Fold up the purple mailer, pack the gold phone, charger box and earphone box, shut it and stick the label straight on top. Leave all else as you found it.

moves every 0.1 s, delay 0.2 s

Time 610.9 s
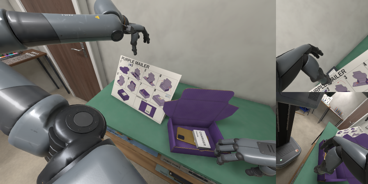C542 R574597270500600500411500545063t516507624i527586625m506587625r484587621e608578179 L500544386523593527440536428083t517503623i528404625m506403624r487460567e406514296 E545542

B488501418
L500499499 B488501417
B488501416
B488501417
B489501419
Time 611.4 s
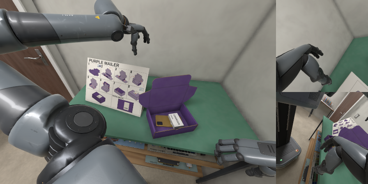C542 R574597270500600500411500545063t516507624i527586625m506587625r484587621e608578179 L500544386523593527440536428083t517503623i528404625m506403624r487460567e406514297 E545542

B489501423
B489501427
B490501432
B491501437
L499500501 B492501443
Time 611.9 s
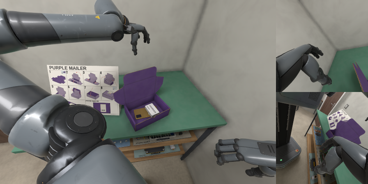C542 R574597270500600500411500545063t516507624i527586625m506587625r484587621e608578179 L501544386523593527440536428083t517503623i528404625m506403624r487460567e406514297 E545542

R500500501 B493501450
B494501458
L499500500 B495501467
L498500500 B497501476
B498501484
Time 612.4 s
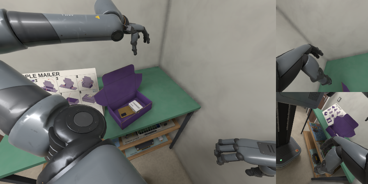C542 R574597270500600500411500545063t516507624i527586625m506587625r484587621e608578180 L500544386523593528440536428083t517503623i528404625m506403624r487460567e406514297 E545542

R499500502 L499500501 B499501492
B499501493
L499500500 B497501487
B494501475
R501499498 L501499498 B491501463
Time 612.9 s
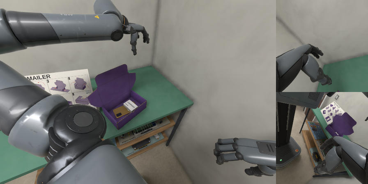C542 R574597271500600500411500545063t516507624i527586625m506587625r484587621e608578180 L500544386523593528440536428083t517503623i528404625m506403624r487460567e406514296 E545542

R501499497 B488501453
L502499499 B486501445
B484501439
B483502433
R500500499 B482502428
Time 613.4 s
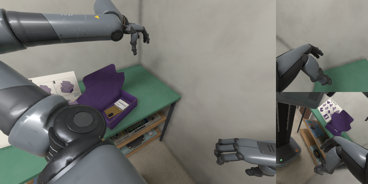C542 R574597270500600500411500545063t516507624i527586625m506587625r484587621e608578180 L500544386523593528440536428083t517503623i528404625m506403624r487460567e406514296 E545542

L500500499 B481502425
B480502424
L500500499 B480502423
B481502424
B482502427
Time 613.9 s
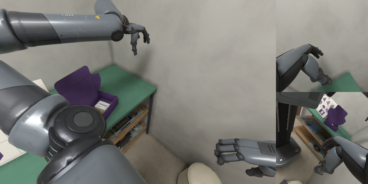C542 R575597270500600500411500545063t516507624i527586625m506587625r484587621e608578179 L500544386523593527440536428083t517503623i528404625m506403624r487460567e406514297 E545542

B484502432
B485502438
L499500501 B487502445
B489501454
R499500501 B492501465
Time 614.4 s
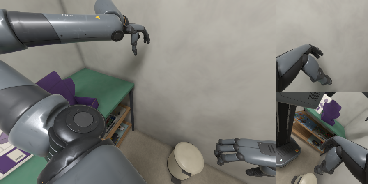C542 R575597270500600500411500545063t516507624i527586625m506587625r484587621e608578180 L500544386523593528440536428083t517503623i528404625m506403624r487460567e406514297 E545542

L499500501 B494501474
B497501484
R500500501 L498501501 B497501496
B492501509
B482501522
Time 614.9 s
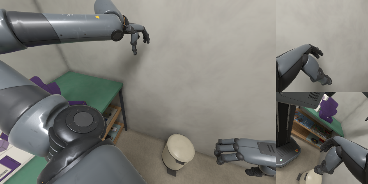C542 R574597270500600500411500545063t516507624i527586625m506587625r484587621e608578180 L500544386523593528440536428083t517503624i528404625m506403624r487460567e406514297 E545542

R497499499 L497498497 B471500539
L495497496 B461499558
L494497497 B452497573
R497498500 L495499499 B445496580
R498499500 B440494585
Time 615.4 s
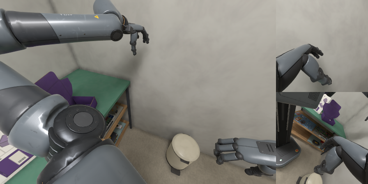C542 R574597271499600500411499545063t516507624i527586625m506587625r484587621e607578180 L499544386523593527440535428083t517503623i528404625m506403624r487460567e405514296 E545542

R500500499500499500500 B437494587
R500500498 B435493587
B435493583
B437493580
B442494572
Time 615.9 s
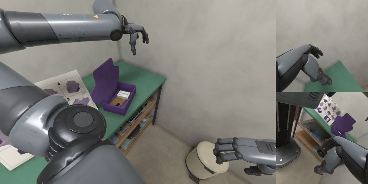C542 R574597271500600500410500545063t516507624i527586625m506587625r484587621e608578180 L499544386523593527440536428083t517503623i528404625m506403624r487460567e406514295 E545542

B448494562
B455495551
R503501500 L504500500 B463496539
B473497526
R503501500500501500500 L504501501 B485497514
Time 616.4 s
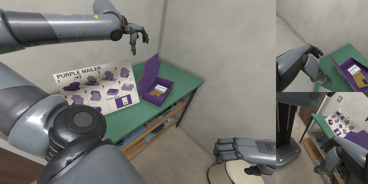C542 R574597271500600500410500545063t516507624i527586625m506587625r484587621e609578181 L499544386523593528440536428083t517503623i528404625m506403624r487460567e407514296 E545542

R503501500 L505502502
L506502503
hold
hold
hold
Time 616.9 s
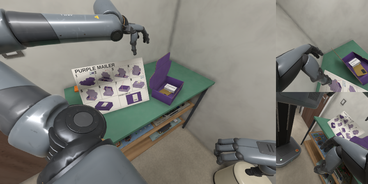C542 R574597270500600500411500545063t516507624i527586625m506587625r484587621e608578180 L500544386523593528440536429083t517503623i528404625m506403624r487460567e406514296 E545542

hold
hold
hold
hold
hold
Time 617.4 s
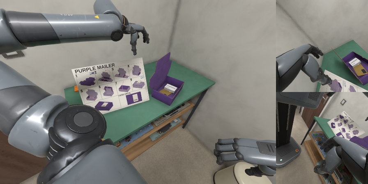C542 R574597270500600500411500545063t516507624i527586625m506587625r484587621e608578180 L500544386523593528440536428083t517503623i528404625m506403624r487460567e406514296 E545542

B500500500
Lt500502500i500498500m500509499
Lt500505500i501495500m500528490
Lt500508499i501493499m500546470
Lt500508499i501494499m500542456
